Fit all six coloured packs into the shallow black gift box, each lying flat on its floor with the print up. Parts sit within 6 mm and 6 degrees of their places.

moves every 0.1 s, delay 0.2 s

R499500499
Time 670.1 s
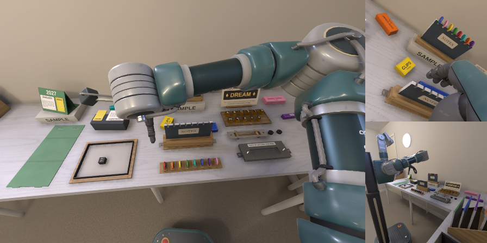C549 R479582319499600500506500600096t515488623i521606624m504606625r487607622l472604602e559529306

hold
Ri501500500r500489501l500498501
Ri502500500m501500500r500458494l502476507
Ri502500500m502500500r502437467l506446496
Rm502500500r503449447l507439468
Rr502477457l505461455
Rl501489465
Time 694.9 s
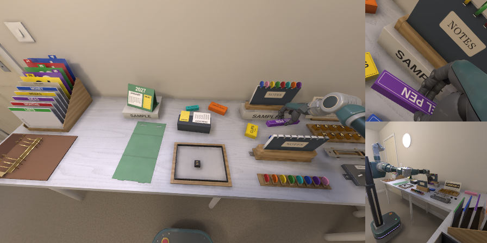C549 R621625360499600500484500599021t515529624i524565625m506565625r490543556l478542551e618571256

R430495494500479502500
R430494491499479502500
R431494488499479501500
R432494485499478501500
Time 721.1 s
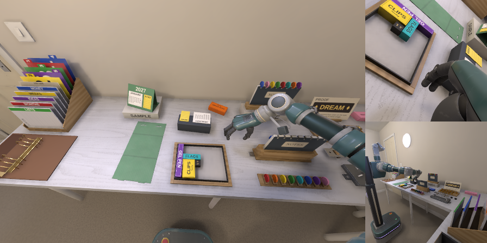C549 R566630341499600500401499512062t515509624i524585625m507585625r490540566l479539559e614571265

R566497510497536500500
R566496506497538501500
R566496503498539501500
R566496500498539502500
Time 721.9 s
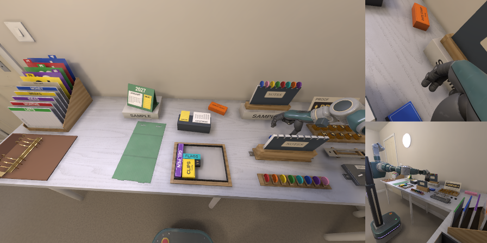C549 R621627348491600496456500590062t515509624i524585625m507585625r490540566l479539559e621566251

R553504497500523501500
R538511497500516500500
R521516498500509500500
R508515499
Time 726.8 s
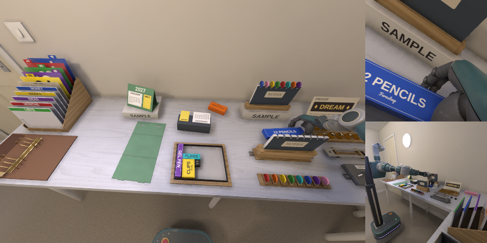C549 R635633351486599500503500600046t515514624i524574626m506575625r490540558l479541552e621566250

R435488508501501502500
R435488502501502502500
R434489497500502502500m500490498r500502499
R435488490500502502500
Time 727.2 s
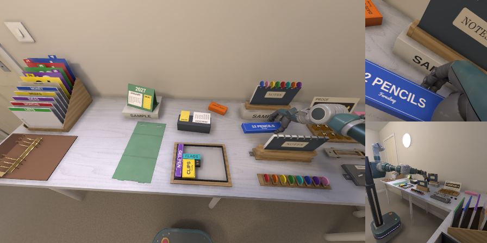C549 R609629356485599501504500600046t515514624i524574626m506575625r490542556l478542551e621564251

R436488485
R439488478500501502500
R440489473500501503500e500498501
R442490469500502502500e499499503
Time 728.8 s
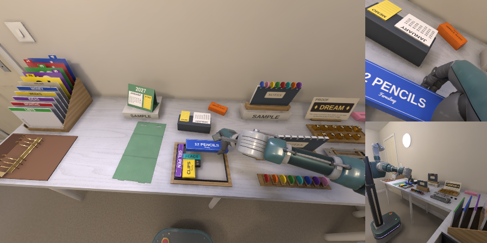C549 R541634331479598503510499599046t515514624i524574626m507576625r490543556l478542551e617572260

R499499500
Rt504526495
R499499501
hold
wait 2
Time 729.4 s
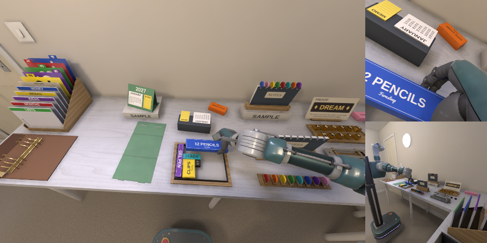C549 R541634331479598503510499599046t516514625i524574626m507575625r490543556l478542551e617572260

R495504500500500497500
R491507501500500495500e493504514
R491508501e494503512
R496505501
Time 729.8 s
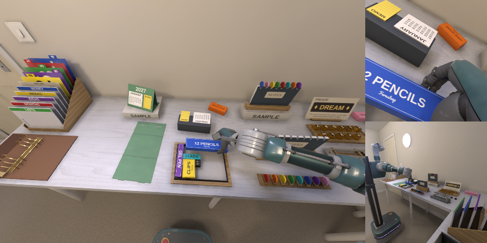C549 R540635332480598503510499599046t516514625i524574626m507575625r490543556l478542551e616573262

R499505499
R500504499
R498505498
R497505498t501526495
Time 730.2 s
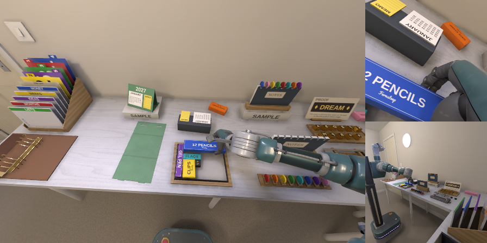C549 R539637332483599503510499599046t516514625i524574626m507575625r490543556l478542551e614574265

R497505497500500502500
R499505497501500504500
R501504498501500504500
R501503499500500504500
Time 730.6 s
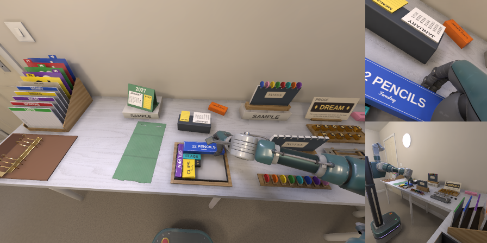C549 R538640332483598503510499599046t515514624i524574626m507575625r490543556l478542551e614575265

R500501500
hold
hold
R498501499500500497500
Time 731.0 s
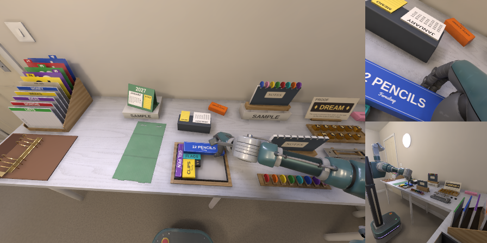C549 R538641332477597504510499599046t515514624i524574626m507575625r490543556l478542551e615575262

R497501499500500495500
R496501500500500493500
R496501500500500493500
R496501499500500493500
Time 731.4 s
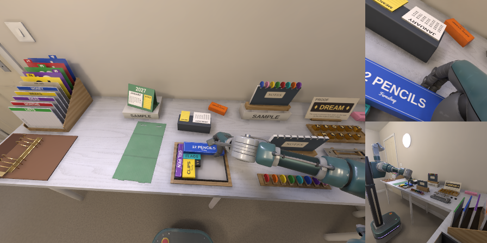C549 R538641332482598504510498599046t515514624i524574626m507575625r490543556l478542551e614576264

R496501499500500494500
hold
hold
hold
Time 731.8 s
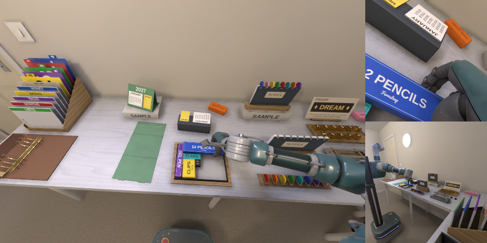C549 R537641332490599504510497599046t515514624i524574626m507575625r490543556l478542551e612577268

R499498499499500498500
R500496499500500497500
R501496499
R502498499500500498500
R501500499500500495500
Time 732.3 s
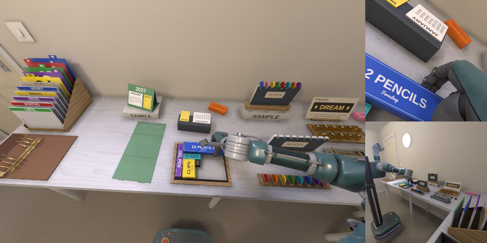C549 R537641332492600504510497599046t515514624i524574626m507576625r490543556l478542551e612577269

R498502500500500493500
R497501500500500495500
hold
R500499499500500499500
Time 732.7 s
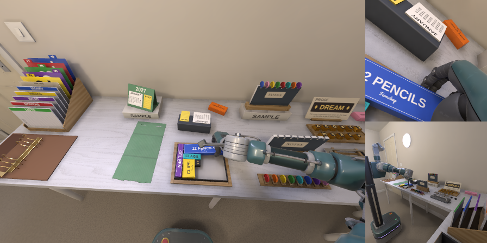C549 R538641332498600504510496599046t515514624i524574626m507575625r490543556l478542551e610577270

hold
Rt503526495i497484496
hold
hold
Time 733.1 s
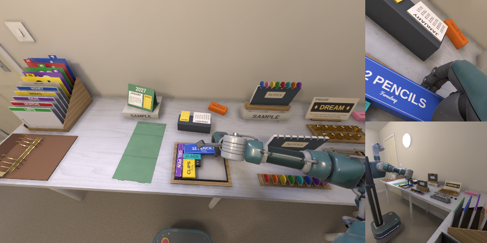C549 R538641332500600503510497599046t515514624i524574626m507575625r490543556l478542551e610578271

hold
R499500498
hold
hold
hold
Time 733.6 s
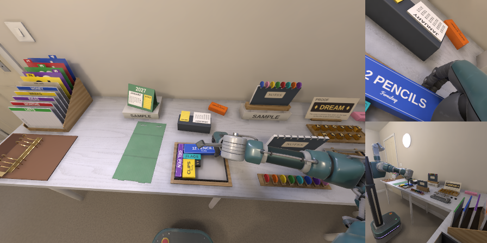C549 R538641332500600503510497599046t515514624i523574626m507575625r490543556l478542551e610578271

R497500499
R496500499
R496501500
R497502500
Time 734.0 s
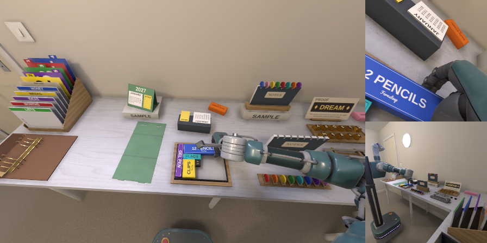C549 R538641331500600503510497599046t515514625i523574626m507575625r490543556l478542551e610578271

R498501499
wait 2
Rt502520497i499489498m500493498
Rt500507499i500496499m500498499
Rt500499500i500501500m500501500
Rt500499500i500501500m500501500
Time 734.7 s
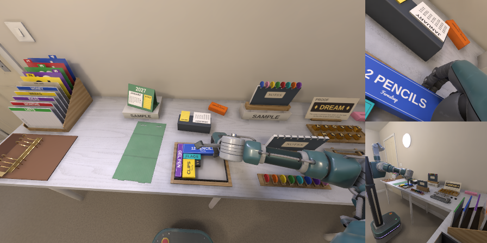C549 R537642331500600504510496599047t515513625i523574626m507575625r490543556l478542551e609578272

Rt500499500i500502500m500502500
Rt500499500i500502500m500503500
Rt500496500i500506500m500507501r500499501l500499501
Rt500497500i500506500m500507501r500499502
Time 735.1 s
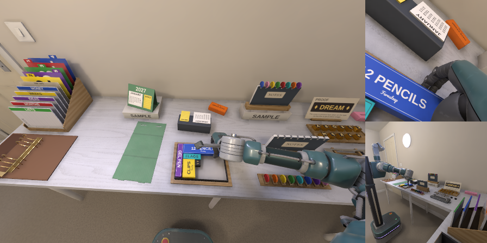C549 R537642331500600504510496599052t515510624i523577626m506577625r490543556l478542551e609579272

Rt500499500m500504500r500498506l501498505
Rt500503500r500499504l500499503
Rt500501500i500503500m500502500r500499506l501499506
R501492500r500499505
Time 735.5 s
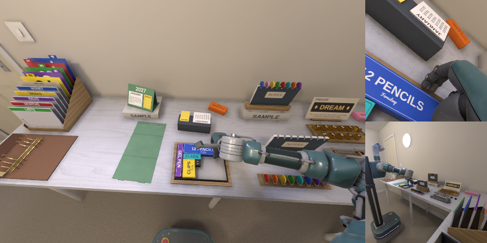C549 R537642331500600503510497599060t515508624i523583626m507583625r490541560l478540554e609579272

R506486503t500498500i500503500m500503500l501499504
R519483510t500498500e512483489
R533487517499499500500t500498500r500500501e515479483
R547491524499498500500
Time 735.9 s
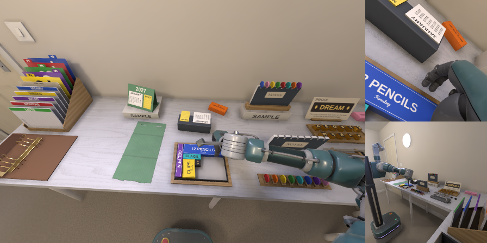C549 R539638332500600503510497599063t515508624i523586626m507586625r490540565l479539559e610577271

R555496528499497500500
R559498530499497500500
R558498530499497500500
R553498527499498500500
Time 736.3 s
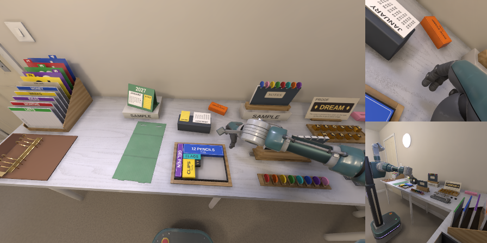C549 R559636342500600502507498600064t515507625i523586626m507587625r490540566l479539559e616570263

R547499524499498500500
R535499518
R522500511
R509500504
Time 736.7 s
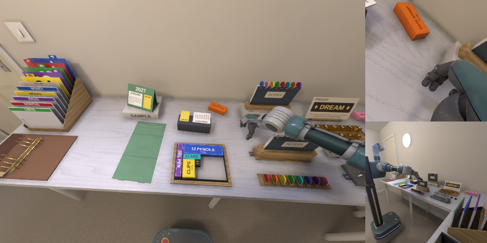C549 R580635353500600499503501600065t515507625i523586626m507587625r490540566l479539559e618567259

hold
R500499499
hold
hold
hold
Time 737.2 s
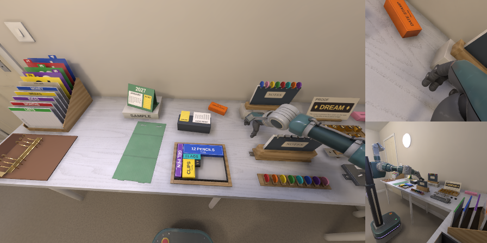C549 R585635355500600500503500600065t515507625i523586626m507587625r490540566l479539559e618567258

B500498500
B501494500
B501488500
B502483500
B502479500
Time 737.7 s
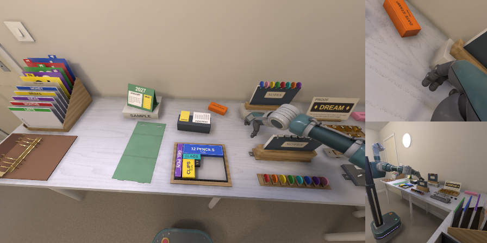C549 R585635356500600500503500600065t515507625i523586626m507587625r490540566l479539559e619567258

B503475500
B503471500
B503467500
B503464500
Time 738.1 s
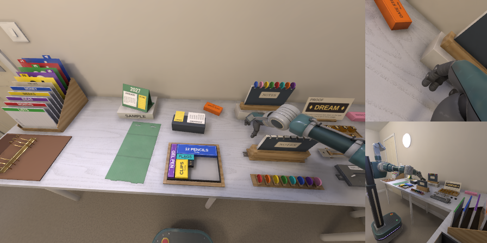C549 R585635355500600500503500600065t515507625i523586626m507587625r490540566l479539559e619567258

B504461500
B504457500
B505454500
B505451501
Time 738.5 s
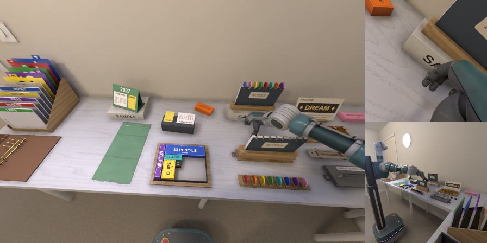C549 R585635356500600500503500600065t515507625i523586626m507587625r490540566l479539559e618567258

B505449500
B505448500
B505446500
R498499499 B506445500
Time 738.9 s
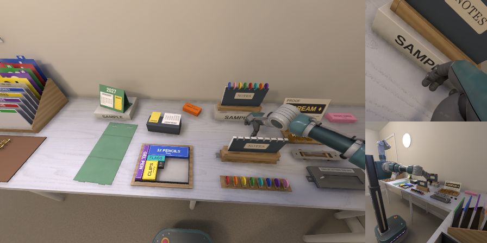C549 R585635355500600500503500600065t515507625i523586626m507587625r490540566l479539559e618567258

B506444500
B505444500
B505444501
B505445501
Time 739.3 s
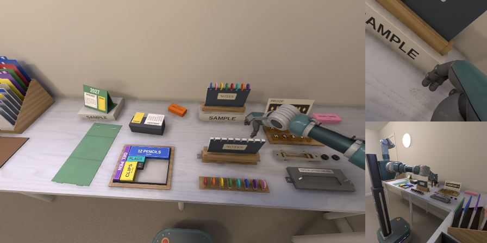C549 R585635356500600500503500600065t515507625i523586626m507587625r490540566l479539559e618567259

B506446500
B505447500
B505449500
B505451500
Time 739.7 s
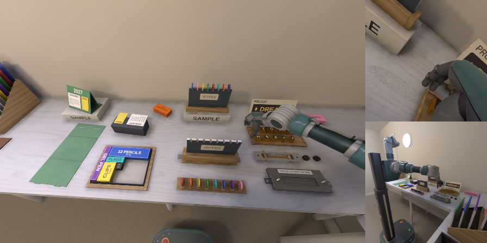C549 R585635356500600500503500600065t515507625i523586626m507587625r490540566l479539559e618567259

B505453500
B505455500
B504459500
B504462500
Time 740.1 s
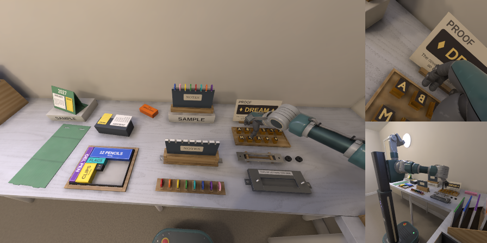C549 R584635355500600500503500600065t515507625i523586626m507587625r490540566l479539559e618567259

B503466500
B503470501
B502474500
B502478500
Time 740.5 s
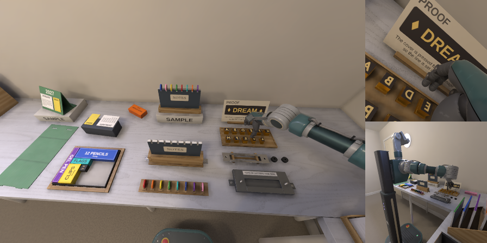C549 R584635355500600500503500600065t515507625i523586626m507587625r490540566l479539559e618567259

B502482500
B502487500
B501492500
hold
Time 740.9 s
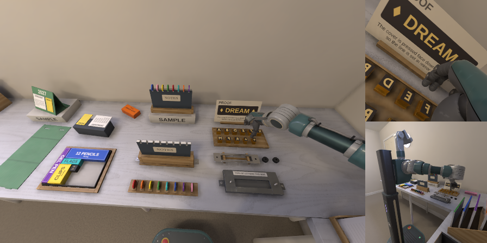C549 R584635356500600500503500600065t515507625i523586626m507587625r490540566l479539559e618567259

hold
hold
hold
hold
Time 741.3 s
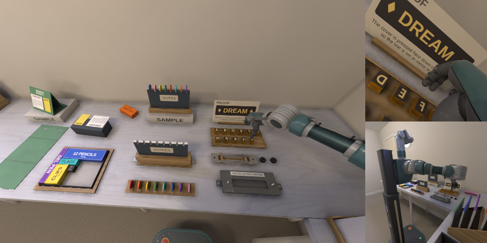C549 R584635355500600500503500600065t515507625i523586626m507587625r490540566l479539559e618567259

R504491501
R510482505
R525480513
R540486520
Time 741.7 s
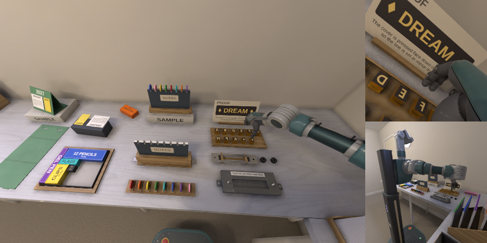C549 R585634356500600500503500600065t515507625i523586626m507587625r490540566l479539559e618566258

R552495525
R558502528
R560505529
R559506528
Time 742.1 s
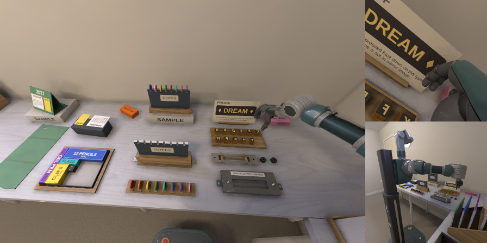C549 R600629363500600499503501600065t515507625i523586626m507587625r490540566l479539559e618565260

R552506526
R544506522
R530508514
R517509507
